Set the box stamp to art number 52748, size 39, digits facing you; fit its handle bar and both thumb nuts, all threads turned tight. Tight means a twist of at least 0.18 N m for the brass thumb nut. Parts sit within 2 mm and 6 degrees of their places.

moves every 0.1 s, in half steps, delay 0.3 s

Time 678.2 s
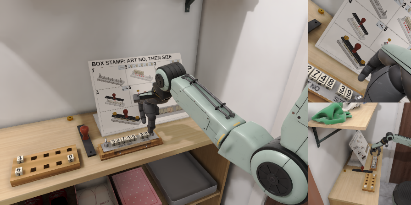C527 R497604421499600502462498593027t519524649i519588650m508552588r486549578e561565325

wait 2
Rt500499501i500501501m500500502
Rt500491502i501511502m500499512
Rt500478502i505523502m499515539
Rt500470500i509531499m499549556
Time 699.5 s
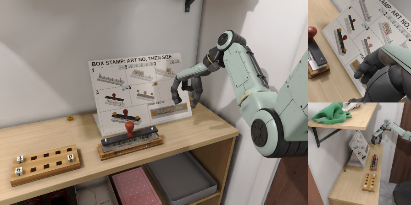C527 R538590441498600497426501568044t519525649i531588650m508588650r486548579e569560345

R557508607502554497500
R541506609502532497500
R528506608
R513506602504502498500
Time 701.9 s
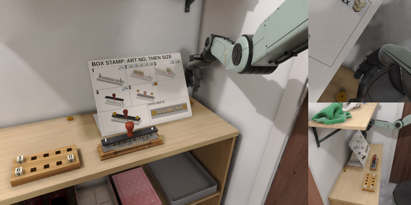C527 R552605504501600498472502596044t519525649i531588650m508588650r486548579e568535392

R500538500e500540500
R500534500e500540500
R500520500e500536500
hold
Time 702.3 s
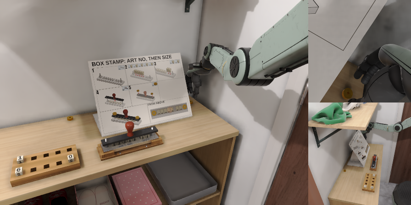C527 R552612504501600498472502596044t519525649i531588650m508588650r486548579e568544392

hold
hold
hold
hold
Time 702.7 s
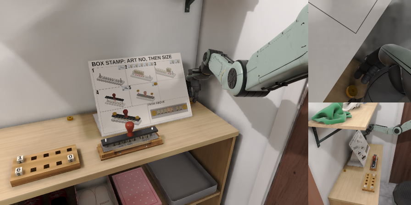C527 R552616504500600498472502596044t519525649i531588650m508588650r486548579e568548392

R501516503t501504500i500497500m500497500
R500530504t501506500i500495500m500495500
R498526503t500506500m500495500
R499514502t500505500i500495500m500495500
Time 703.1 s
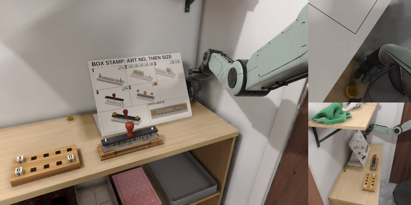C527 R552617504501600498472502596043t519525649i531587650m508587650r486548579e568548393

Rt500504500i500495500m500495500
Rt500504500i500495500m500495500
Rt500505500i500495500m500495500
Rt500505500i500495500m500495500
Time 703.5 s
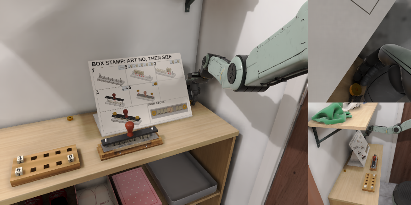C527 R552621505501600498472502596030t520532649i531581650m508581650r486548579e568546394

Rt500505500i500495500m500495500
Rt500500499i500497500m500495500
Ri499500500m500495500
Rt500505499i499497499m500499499
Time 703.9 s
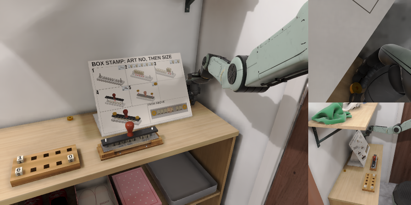C527 R552621505500600498472502596020t520536649i531576650m508575650r486548579e568546394

Rt501513497i499495498m500498498r500500498
R500502500t501515497i499494498m500497498r500500496
Rt501513497
R500500500t501511497i499494498m499495498r500500496
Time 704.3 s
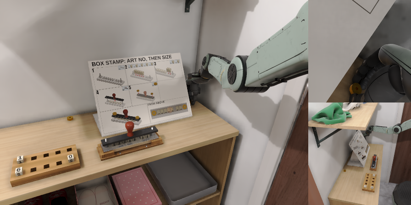C527 R552621505500600498472502596018t519537649i531575650m508573650r486548579e568546394

R500494500i499493498r500500497
R500486500t502512497r500501497
Rr500501497
Rm500494498r500501497
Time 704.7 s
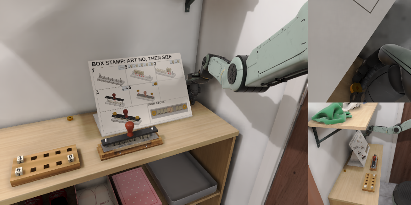C527 R552620505500600498472502596017t519538648i531575650m508573650r486548574e568546394

R500498500r500501497
Rt502513496r500501497
Ri499492498
R500492500r500501498e500492500
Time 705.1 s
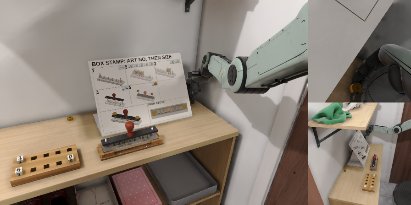C527 R552619505501600498472502596017t519538649i531575650m508573650r486550570e568547393

R500478500r500501499e500478500
R500462500e500464500
R500452500e498460499
R500448500e499462497
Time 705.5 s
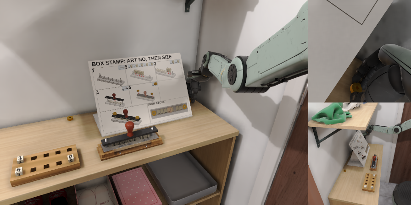C527 R552617505501600498472502596017t519538648i531575650m508573650r486551568e568545393

R498454499e498462499
R500460500e500458500
R500460500e500458500
R500460500e500460500
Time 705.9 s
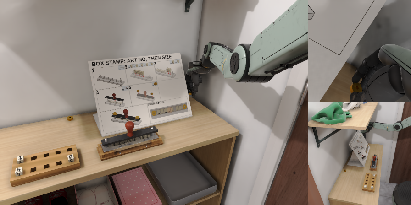C527 R552606505500600498472502596017t519538648i531575650m508573650r486551568e568536393

R501460498e500460500
R501458498e500458500
R500460500e499456502
R500470500e498456503
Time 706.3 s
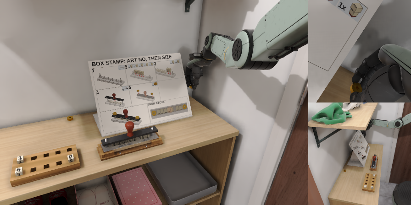C527 R552596505501600498472502596017t519538648i531575650m508573650r486551568e568527393

R500482500e499468502
hold
hold
hold
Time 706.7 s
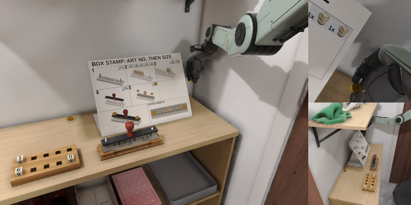C527 R552590505501600498472502596017t519538648i531575650m508573650r486551568e568518393

hold
hold
R504498482
R511500462
R514502446
